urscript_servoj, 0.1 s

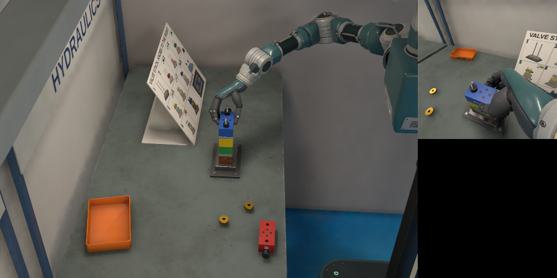R joints 62 54 -71 104 66 -41 59, 584 -86 177, -4 57 -82, 100 5 -1, 40, tips 15 20 124, 21 74 125, 4 74 125, -13 74 121, -28 73 109. Torso joints 797. Base. Camera 509 1411 1334, 7 -77 -64, -100 -8 -1
servoj([1.0737, 0.9496, -1.2400, 1.8098, 1.1468, -0.7173, 1.0300])
rq_move(150)
set_thumb([0.015, 0.020, 0.124])
set_index([0.021, 0.074, 0.125])
set_middle([0.004, 0.074, 0.125])
set_ring([-0.013, 0.074, 0.121])
set_little([-0.028, 0.073, 0.109])
set_torso([0.797])
set_base([0.000, 0.000, 0.0000])

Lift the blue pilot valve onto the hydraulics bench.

servoj([1.1061, 0.9594, -1.2205, 1.8327, 1.1716, -0.7599, 1.0395])
rq_move(190)
set_thumb([0.019, 0.063, 0.106])
set_index([0.021, 0.049, 0.118])
set_middle([0.004, 0.059, 0.121])
set_ring([-0.012, 0.067, 0.120])
set_little([-0.027, 0.071, 0.109])
set_base([0.000, 0.000, -0.0004])
